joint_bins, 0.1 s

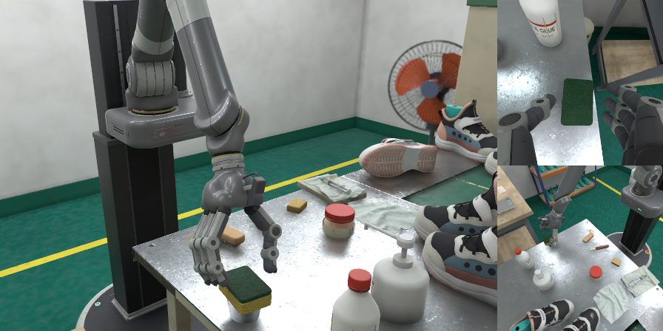R joints 16 36 3 107 -39 12 115, 700 -180 881, 45 -17 -88, -15 -98 11, 88, tips 0 -57 176, 30 55 178, 0 55 178, -30 55 178. Torso joints 738. Camera 1273 -623 1351, -73 58 -35, 62 78 1

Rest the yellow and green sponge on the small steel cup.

136 121 138 132 120 135 131 149 128 128 128 128 128 128 128 128 128 128 128 128 128
